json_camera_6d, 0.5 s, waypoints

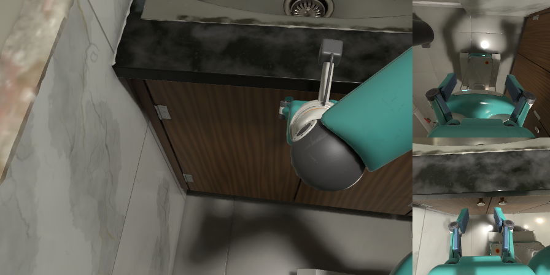R 160 -46 611, 17 -27 95, 98 9 -15, 53. L 14 284 489, 10 44 89, 15 -89 42, 96. Camera 1401, -10 -44 -89
{"right": {"position": [0.160, -0.046, 0.611], "rotation": [0.048, -0.959, -0.280, 0.983, 0.095, -0.155], "gripper": 0.053}, "left": {"position": [0.014, 0.284, 0.489], "rotation": [-0.984, -0.093, 0.153, 0.151, -0.893, 0.424], "gripper": 0.096}}

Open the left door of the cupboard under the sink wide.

{"right": {"position": [0.162, -0.039, 0.624], "rotation": [0.048, -0.959, -0.280, 0.983, 0.095, -0.155], "gripper": 0.053}, "left": {"position": [0.015, 0.290, 0.501], "rotation": [-0.984, -0.093, 0.153, 0.151, -0.893, 0.424], "gripper": 0.096}}
